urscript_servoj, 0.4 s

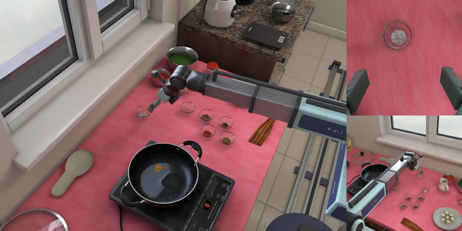R joints -3 85 117 152 -3 -60 16, 875 33 110, 44 -3 -90, -19 -98 -6, 96. Torso joints 663. Camera 415 871 1095, 28 -61 -74, -88 -47 6
servoj([-0.0537, 1.4897, 0.117, 0.152, -0.0580, -1.0408, 0.2762])
rq_move(0)
set_torso([0.663])

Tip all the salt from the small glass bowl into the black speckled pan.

servoj([-0.0537, 1.4668, 0.121, 0.156, -0.0551, -1.0168, 0.1226])
